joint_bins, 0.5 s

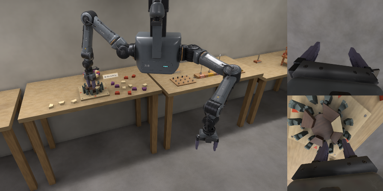R joints 10 137 -102 129 -1 7 101, -10 -575 954, 0 0 -100, 35 94 0, 46. L joints 84 45 -105 79 -71 -1 124, 533 340 880, 0 0 -100, 0 100 0, 94. Torso joints 453. Base. Camera 1459 113 1782, -85 -13 -51, -14 99 -2

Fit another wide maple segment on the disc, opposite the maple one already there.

123 105 192 79 85 159 191 124 128 128 128 128 128 128 128 255 128 128 128 128
